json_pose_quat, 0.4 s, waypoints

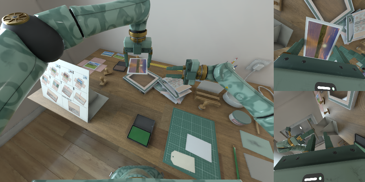R 557 -161 223, 29 93 -21, -27 -13 -95, 28. L 587 -6 248, 1 -1 -100, -7 -100 1, 96. Base. Head 0 50. Camera 189 -1 515, 64 0 -77, 0 -100 0
{"right": {"position": [0.557, -0.161, 0.223], "rotation": [0.628, -0.751, 0.201, -0.024], "gripper": 0.028}, "left": {"position": [0.587, -0.006, 0.248], "rotation": [0.004, 0.999, -0.033, 0.003], "gripper": 0.096}, "base": [0.000, 0.000, 0.000], "head": [-0.001, 0.873]}

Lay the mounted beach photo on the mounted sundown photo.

{"right": {"position": [0.574, -0.254, 0.223], "rotation": [0.468, -0.761, 0.448, -0.020]}, "left": {"position": [0.594, 0.047, 0.287], "rotation": [0.005, 0.999, 0.049, 0.000], "gripper": 0.093}}
